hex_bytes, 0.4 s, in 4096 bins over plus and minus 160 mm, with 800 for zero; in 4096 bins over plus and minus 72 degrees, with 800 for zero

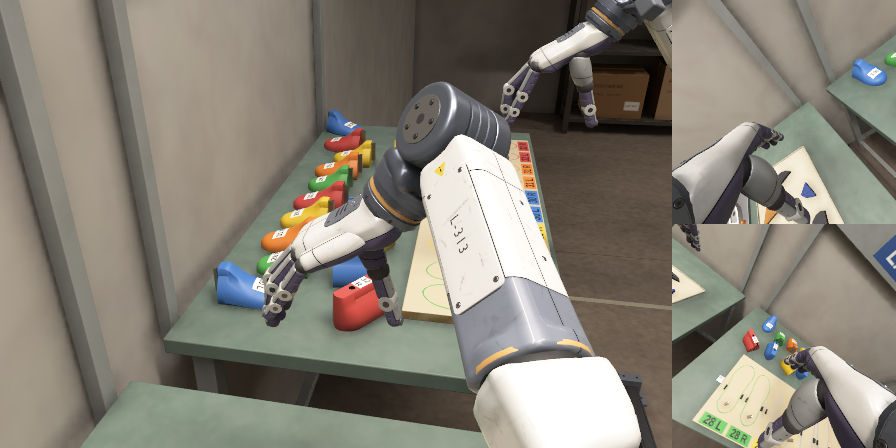R 316 264 862, 0 100 0, -98 0 22, 96, tips 15 -12 123, 21 106 124, 4 106 125, -13 107 122, -28 104 102. L -7 351 500, 0 100 0, 98 0 -22, 96, tips 15 12 123, 21 -106 124, 4 -106 125, -13 -107 122, -28 -104 102. Base. Camera 585, -1 45 89, 100 2 0

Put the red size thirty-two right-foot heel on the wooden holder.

7EF83F84880B82281C000800800800800800800800800800800800800800800800800800800800800800000800800800800800800800800800800800800800800800800800800
